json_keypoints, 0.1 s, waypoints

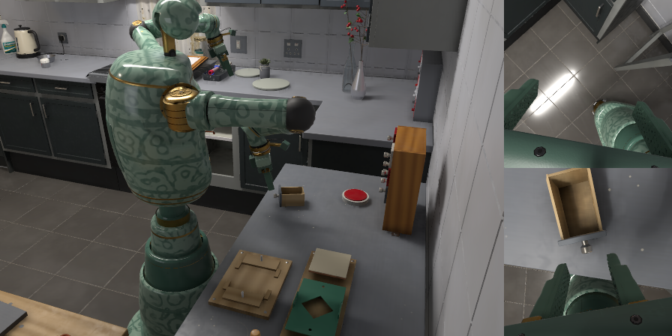R 329 -153 82, 23 -7 -97, -26 -97 1, 44. L 329 439 327, 34 -1 -94, -1 -100 1, 110. Base. Camera -78 -1383 807, 24 86 -46, 96 -28 -2
{"right": {"points": [301.4, -145.0, 198.0, 337.4, -122.4, 81.3, 320.6, -184.5, 81.8]}, "left": {"points": [288.3, 440.1, 440.1, 328.4, 373.8, 327.8, 329.6, 503.8, 326.7]}, "base": [0.0, 0.0, 0.000]}

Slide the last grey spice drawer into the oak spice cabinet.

{"right": {"points": [308.2, -146.7, 176.4, 344.3, -123.9, 59.7, 327.6, -186.1, 60.2]}, "left": {"points": [289.8, 440.4, 440.1, 329.4, 373.7, 327.9, 330.3, 503.7, 326.2]}, "base": [-0.3, -0.5, 0.000]}
